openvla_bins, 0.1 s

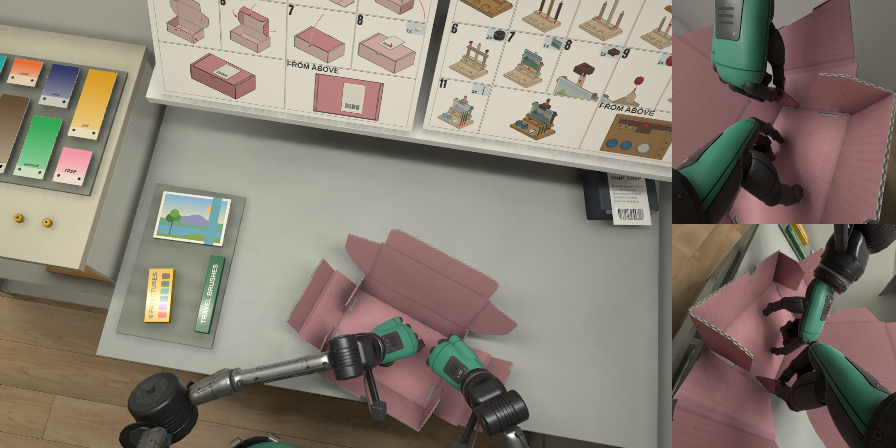R 223 255 1129, 31 1 95, -82 -50 27, 0, tips 15 40 124, 17 51 125, 7 45 63, -10 43 56, -22 42 50. L 120 256 1178, 1 30 95, -93 36 -11, 47, tips 15 -5 124, 15 -90 125, 7 -43 74, -10 -41 66, -21 -39 59. Base. Camera 2018, 0 -30 -95

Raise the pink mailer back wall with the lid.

127 131 131 128 128 128 0 128 128 128 128 128 128 128 128 128 128 128 128 128 128 128 128 128 128 128 128 128 122 128 128 128 128 128 128 128 128 128 128 128 128 128 128 128 128 128 128
